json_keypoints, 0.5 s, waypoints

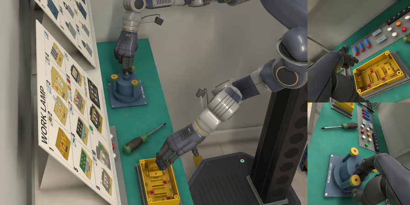R 451 -261 881, -1 0 -100, 50 87 -1, 25, tips 12 29 123, 24 71 126, 6 66 124, -10 41 58, -22 41 52. L 425 247 939, 0 0 -100, -100 0 0, 96, tips 15 12 123, 21 -106 124, 4 -106 125, -13 -107 122, -28 -104 102. Base. Camera 793 1169 2146, -21 -68 -70, -96 27 3
{"right": {"points": [452.1, -260.5, 1000.6, 440.0, -280.2, 880.7, 462.5, -241.3, 880.5], "thumb": [11.6, 28.5, 123.2], "index": [24.4, 70.9, 125.7], "middle": [6.3, 66.1, 124.2], "ring": [-9.9, 41.3, 58.3], "little": [-22.0, 41.1, 52.3]}, "left": {"points": [424.6, 246.7, 1059.5, 366.7, 246.5, 939.5, 482.7, 246.5, 939.5], "thumb": [15.1, 12.0, 123.1], "index": [21.1, -105.7, 124.2], "middle": [4.0, -106.2, 125.3], "ring": [-12.5, -106.9, 121.5], "little": [-28.1, -104.4, 102.2]}, "base": [0.0, 0.0, 0.000]}

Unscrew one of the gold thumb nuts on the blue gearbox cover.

{"right": {"points": [454.2, -259.1, 998.9, 428.1, -258.6, 879.1, 478.7, -260.5, 878.8], "thumb": [14.4, 24.9, 123.5], "index": [23.2, 71.0, 124.9], "middle": [6.6, 69.5, 125.6], "ring": [-9.9, 40.5, 64.3], "little": [-21.5, 39.7, 57.8]}, "left": {"points": [425.7, 247.1, 1059.1, 367.6, 247.0, 939.2, 483.6, 247.0, 939.0]}, "base": [0.3, 0.2, 0.001]}
